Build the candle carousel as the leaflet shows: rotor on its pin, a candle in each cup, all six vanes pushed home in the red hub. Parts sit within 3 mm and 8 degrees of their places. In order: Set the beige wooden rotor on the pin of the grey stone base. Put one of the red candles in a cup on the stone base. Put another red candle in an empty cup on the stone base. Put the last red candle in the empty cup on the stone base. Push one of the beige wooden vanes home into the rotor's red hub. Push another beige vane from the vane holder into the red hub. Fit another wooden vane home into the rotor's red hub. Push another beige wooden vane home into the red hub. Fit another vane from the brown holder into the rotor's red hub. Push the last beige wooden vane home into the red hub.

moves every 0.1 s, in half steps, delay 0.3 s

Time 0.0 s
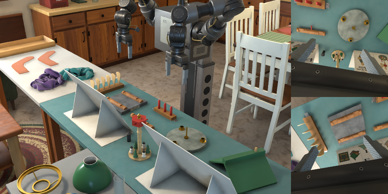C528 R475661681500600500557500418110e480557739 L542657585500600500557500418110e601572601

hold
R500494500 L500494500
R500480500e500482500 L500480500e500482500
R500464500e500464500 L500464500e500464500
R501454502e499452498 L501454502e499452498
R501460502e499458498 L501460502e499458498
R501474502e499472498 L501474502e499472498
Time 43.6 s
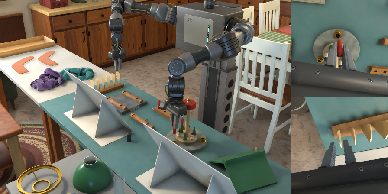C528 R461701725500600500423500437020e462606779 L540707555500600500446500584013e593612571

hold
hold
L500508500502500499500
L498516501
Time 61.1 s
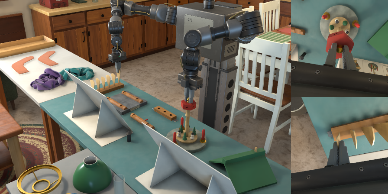C528 R461704723501600499422500438002e461610779 L556677567500600500565500424015e614588569

R531416412489516472500
R542430401489516472500
R550446395488514470500
R558462392488516470500
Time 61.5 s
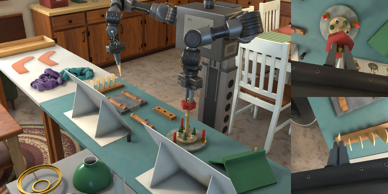C528 R464686711516598491417509445002e462602777 L556677567500600500565500424015e614588569

R562474388486516471500
R567488389486516471500e491518445
R568496390486516471500
R568502392485518469500
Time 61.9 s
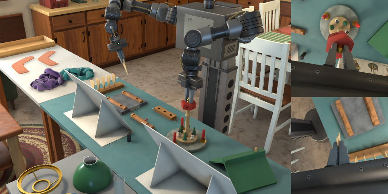C528 R474676691533593482415521452002e460599766 L556677567500600500565500424015e614588568

R570508391485518469500
R568512392485518469500
R570514391485518469500
R569516394485520469500
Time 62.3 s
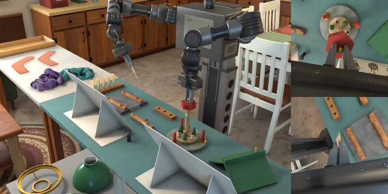C528 R487675670548583470415534459002e458604755 L556677567500600500565500424015e614588569

R571516393485520467500
R569516394485520467500
R568516392485520467500e514578445
R568514392485522467500
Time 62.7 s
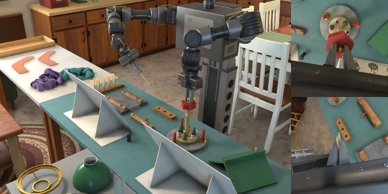C528 R500678649559569457419548465002e457616744 L556677567500600500565500424015e614588569

R568510392485522467500
R568508390484522466500
R565504389484522466500
R561496391484522466500
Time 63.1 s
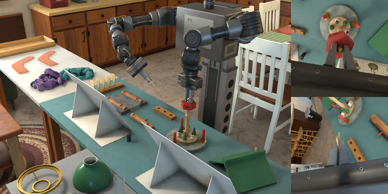C528 R514680628566550444427562470002e460631732 L556677567500600500565500424015e614588569

R560490393484522466500
R556486399486520471500
R552486410489516474500
R541490431494512485500
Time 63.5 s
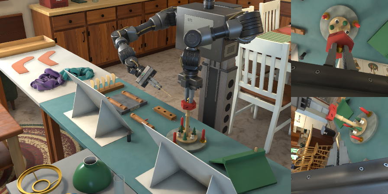C528 R526680607567528431440574472002e467648719 L556677567500600500565500424015e614588569

R529500456497506493500
R514502477
hold
hold
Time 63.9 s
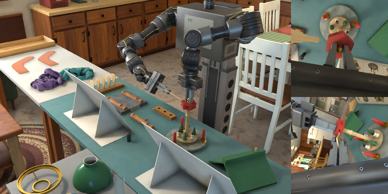C528 R536677591564514424449581472002e478659707 L556677567500600500565500424015e614588569

hold
hold
hold
R501500502
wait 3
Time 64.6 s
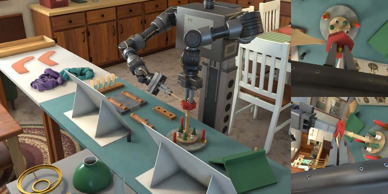C528 R537678590563514424449581472002e480660705 L556677567500600500565500424015e614588569

R503502497
R506504493
R511504489
R510502487
R511502485501498502500
R510502483503496501500
R510500483504494500500
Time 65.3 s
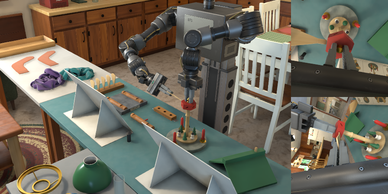C528 R538678589563514424449581472002e481660704 L556677567500600500565500424015e614588569

R508500484504494500500
hold
R503500497
hold
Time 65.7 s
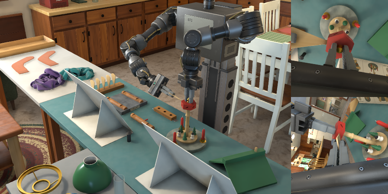C528 R540679586565515426449581472002e483659700 L556677567500600500565500424015e614588569

hold
R503500497500500500518
hold
hold
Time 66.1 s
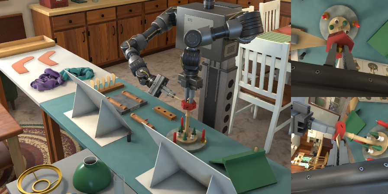C528 R540679585566516427449582472002e484658698 L556677567500600500565500424015e614588569

hold
hold
hold
R493498509
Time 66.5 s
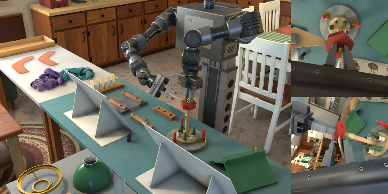C528 R541679584566516427450582472020e484658698 L556677567500600500565500424015e614588569

R482496520
R465492540501500502500
R447488561502498504500
R433490579504494509500e440462570
R430496593508488520500
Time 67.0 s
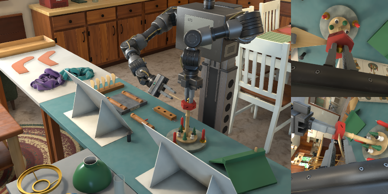C528 R539678586566516427449581472020e483658700 L556677567500600500565500424015e614588569

R429502602510482530500
R432506608514478533500
R432510610514478535500
R432510610514480535500
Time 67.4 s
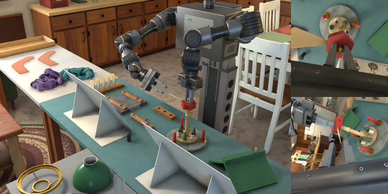C528 R528677599567522429445579472020e472652712 L556677567500600500565500424015e614588569

R432512610514480535500
R433512611514478535500
R433512611514478535500
R432512610514480535500
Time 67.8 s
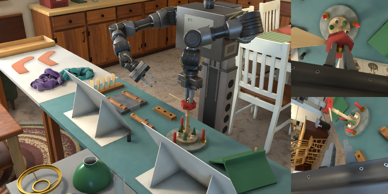C528 R515678620568543441432567471020e463637725 L556677567500600500565500424015e614588569

R431512610516480534500
R431514612516480534500e493428551
R429514613514480535500e500432548
R431516612514480535500e502438547
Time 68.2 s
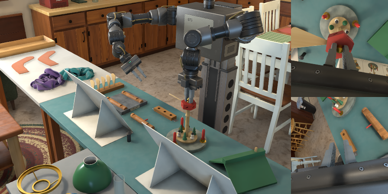C528 R502681641562563454422553466020e458623737 L556677567500600500565500424015e614588569

R431516612516480534500
R429516611516480534500
R429516611514480535500
R429518611514480535500
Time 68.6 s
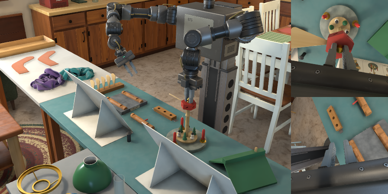C528 R489683663551580467416538460020e458611747 L556677567500600500565500424015e614588569

R429520613514480535500
R427520612516480534500
R429524611516480534500e508482546
R430530609514480535500e509490548
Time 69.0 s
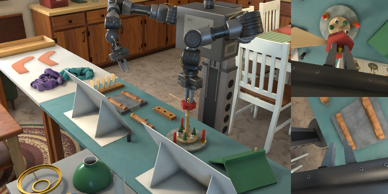C528 R475687684535592480415522453020e458604757 L556677567500600500565500424015e614588569

R435540600514482533500e507500545
R443550588512484530500
R457552563509488522500
R476548536507492512500
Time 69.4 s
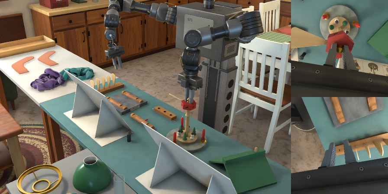C528 R462691705515599492418508443020e460601767 L556677567500600500565500424015e614588569

R490534513
R499518503
hold
hold
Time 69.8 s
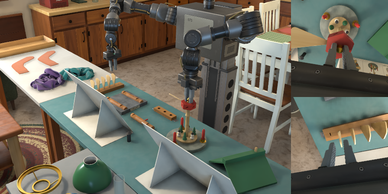C528 R453701718501600499423500437020e460604773 L556677567500600500565500424015e614588569

R500500500
hold
R500510500
R500520500
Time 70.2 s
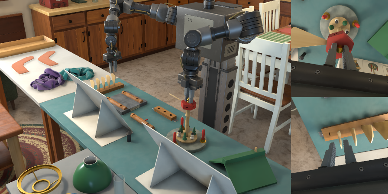C528 R453703719500600500423500436020e460605772 L556677567500600500565500424015e614588569

R500532500
R499538498499502503500e495532498
R500536500e496538502
R498526501500502500500e497532503
